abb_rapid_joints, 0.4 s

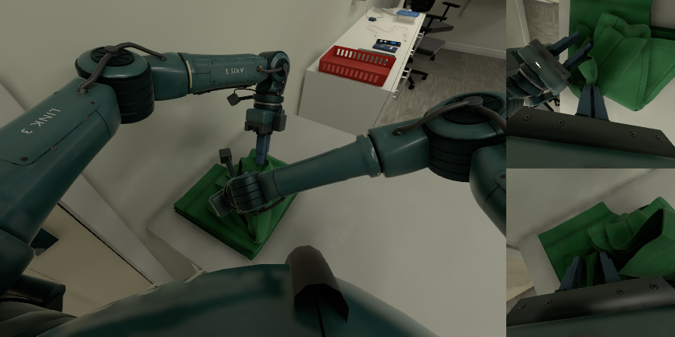R joints 88 -4 -120 94 -139 47 -105, 426 156 872, 45 41 -79, 76 -64 10, 34. L joints 90 10 -103 53 -63 100 -67, 491 77 961, -47 0 -88, 83 -34 -44, 3. Torso joints 431. Base. Head 12 48. Camera 106 16 1357, 65 14 -74, 21 -98 0
T_ROB_R: MoveAbsJ [88.1,-4.0,-119.8,94.0,-138.5,47.3,-105.2], vmax, fine, tool0;
T_ROB_R: g_MoveTo 34.4;
T_ROB_L: MoveAbsJ [89.7,9.9,-103.5,53.4,-63.2,99.6,-67.1], vmax, fine, tool0;
T_ROB_L: g_MoveTo 3.4;
Set_torso [430.7];
Set_base [0.0,0.0,0.0];
Set_head [12.0,48.1];

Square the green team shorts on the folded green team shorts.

T_ROB_R: MoveAbsJ [86.1,-4.6,-120.8,92.3,-140.5,47.3,-104.2], vmax, fine, tool0;
T_ROB_L: MoveAbsJ [89.7,9.9,-103.5,53.4,-63.2,99.7,-67.1], vmax, fine, tool0;
T_ROB_L: g_MoveTo 2.5;
Set_base [0.1,0.2,0.0];
Set_head [12.1,48.0];
